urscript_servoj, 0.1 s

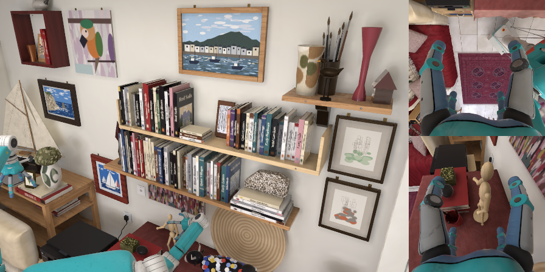R joints 45 14 60 80 30 -106 64, 572 -457 294, 65 51 -56, 13 -80 -59, 126, tips 0 -73 123, 73 0 123, 0 72 123, -73 0 123. L joints 148 45 -136 42 -29 115 -77, 457 282 736, 0 0 -100, 0 -100 0, 126, tips 0 73 123, 73 0 123, 0 -73 123, -73 0 123. Torso joints 478. Camera -906 -246 1450, 90 -23 -36, -24 -97 0
servoj([0.7822, 0.2429, 1.0462, 1.3935, 0.5287, -1.8556, 1.1225]) # right
rq_move(0) # right
set_thumb([0.000, -0.073, 0.123]) # right
set_index([0.073, 0.000, 0.123]) # right
set_middle([0.000, 0.072, 0.123]) # right
set_ring([-0.073, 0.000, 0.123]) # right
servoj([2.5749, 0.7847, -2.3692, 0.7327, -0.5146, 2.0107, -1.3402]) # left
rq_move(0) # left
set_thumb([0.000, 0.073, 0.123]) # left
set_index([0.073, 0.000, 0.123]) # left
set_middle([0.000, -0.073, 0.123]) # left
set_ring([-0.073, 0.000, 0.123]) # left
set_torso([0.478])

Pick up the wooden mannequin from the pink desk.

servoj([0.7918, 0.3145, 1.0285, 1.2298, 0.5305, -1.8167, 1.0449]) # right
set_middle([0.000, 0.072, 0.124]) # right
